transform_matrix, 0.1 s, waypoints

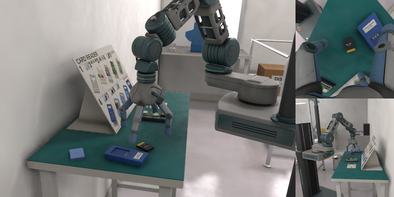R 337 345 59, 1 -3 -100, 97 26 0, 133, tips 0 -76 157, 124 0 138, 0 76 158, -124 0 138. Base. Camera -94 1029 429, 50 -81 -32, -84 -54 3
matrix: -0.260 0.965 0.008 0.337 0.965 0.260 -0.030 0.345 -0.031 -0.001 -1.000 0.059; gripper: 0.133; thumb: 0.000 -0.076 0.157; index: 0.124 0.000 0.138; middle: 0.000 0.076 0.158; ring: -0.124 0.000 0.138
base: 0.000 0.000 0.000

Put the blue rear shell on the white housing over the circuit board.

matrix: -0.276 0.961 0.005 0.327 0.961 0.276 -0.028 0.435 -0.028 -0.003 -1.000 0.056; middle: 0.000 0.076 0.157
